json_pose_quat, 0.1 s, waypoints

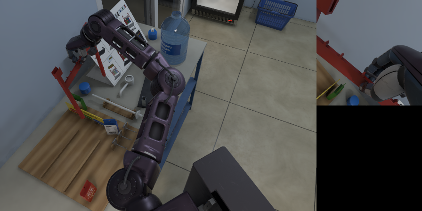R 37 -654 404, 8 -7 -99, 75 -65 11, 1, tips 13 33 103, 19 47 105, 6 46 105, -9 36 47, -18 35 43. Base. Camera 78 -14 962, -28 -50 -82, -87 49 0
{"arm": {"position": [0.037, -0.654, 0.404], "rotation": [0.048, 0.908, 0.416, 0.022], "gripper": 0.001, "thumb": [0.013, 0.033, 0.103], "index": [0.019, 0.047, 0.105], "middle": [0.006, 0.046, 0.105], "ring": [-0.009, 0.036, 0.047], "little": [-0.018, 0.035, 0.043]}, "base": [0.000, 0.000, 0.000]}

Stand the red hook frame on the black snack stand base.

{"arm": {"position": [0.037, -0.653, 0.404], "rotation": [0.048, 0.909, 0.414, 0.024], "gripper": 0.000, "thumb": [0.015, 0.051, 0.095], "index": [0.018, 0.039, 0.102], "middle": [0.004, 0.037, 0.100]}, "base": [0.000, 0.000, 0.001]}
